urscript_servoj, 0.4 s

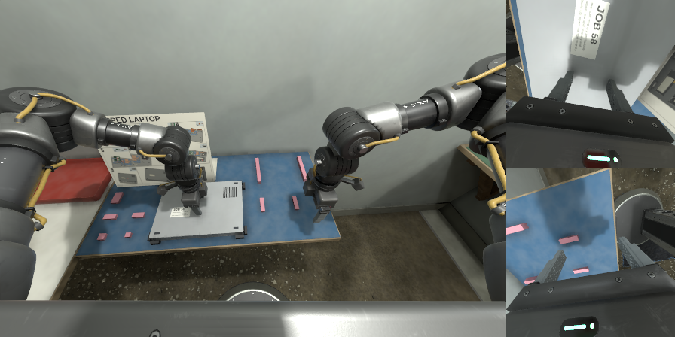R joints 102 28 -112 130 -71 -2 96, 404 -189 131, 0 0 -100, -100 -7 0, 99. L joints 92 28 -117 114 -65 -8 88, 448 202 49, 0 0 -100, 100 7 0, 62. Torso joints 772. Base. Head 0 50. Camera 129 1 641, 64 0 -77, 0 -100 0
servoj([1.7725, 0.4843, -1.9492, 2.2603, -1.2368, -0.0391, 1.6675]) # right
rq_move(26) # right
servoj([1.6130, 0.4806, -2.0442, 1.9858, -1.1350, -0.1424, 1.5365]) # left
rq_move(112) # left
set_torso([0.772])
set_base([0.000, 0.000, 0.0000])
set_head([0.0016, 0.8771])

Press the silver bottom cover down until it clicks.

servoj([1.7710, 0.4835, -1.9499, 2.2580, -1.2366, -0.0399, 1.6660]) # right
servoj([1.7077, 0.5075, -1.9955, 2.1267, -1.2007, -0.0815, 1.6445]) # left
rq_move(75) # left
set_base([0.000, 0.000, 0.0004])
set_head([0.0021, 0.8761])
